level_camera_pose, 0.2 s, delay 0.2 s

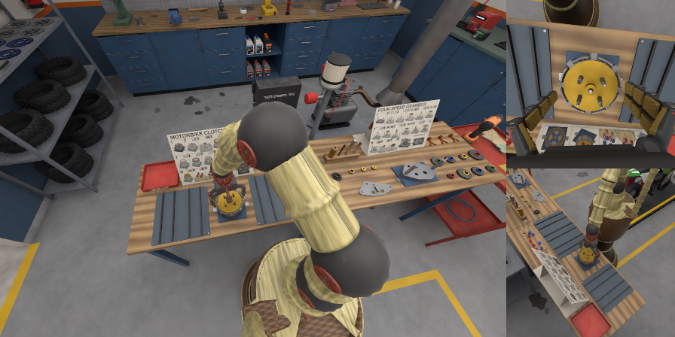R -115 837 381, 0 100 0, -95 0 -32, 132. Base. Camera 925, 0 83 56, 100 0 0
R471709345500600500405500468132 B500500500

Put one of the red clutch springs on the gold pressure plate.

R479696354500600500405500468085
